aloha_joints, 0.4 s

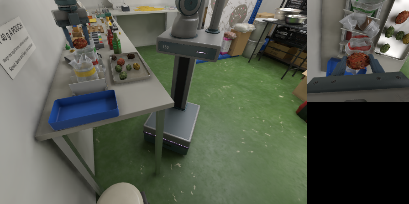R joints 62 42 38 90 -30 58 -78, 506 -338 1032, 0 0 -100, -89 47 0, 56. Torso joints 602. Base. Camera 938 191 1236, -69 -30 -66, -40 92 0
[1.090, 0.735, 0.665, 1.577, -0.517, 1.010, -1.357, 0.51, 0.602, 0.000, 0.000, 0.000]

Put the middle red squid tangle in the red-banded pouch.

[1.096, 0.761, 0.614, 1.616, -0.524, 0.931, -1.280, 0.50, 0.602, 0.000, 0.000, 0.000]
